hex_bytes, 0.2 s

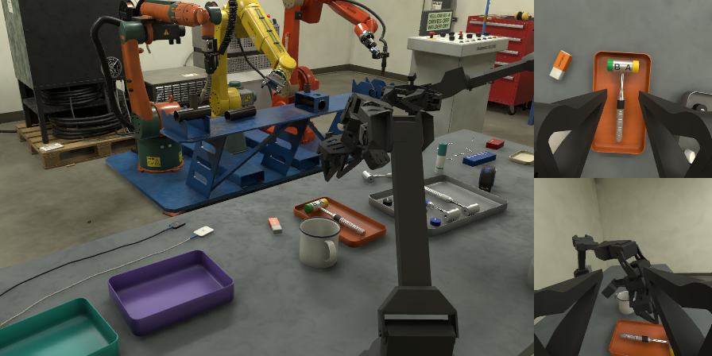R 306 288 1161, -65 -11 -75, -76 3 65, 46. L 167 465 1110, -20 95 24, 80 2 60, 36. Camera 582, 0 39 92, 100 -1 0

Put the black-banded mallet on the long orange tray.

8008008008008008004C28047FB7DF800800800752
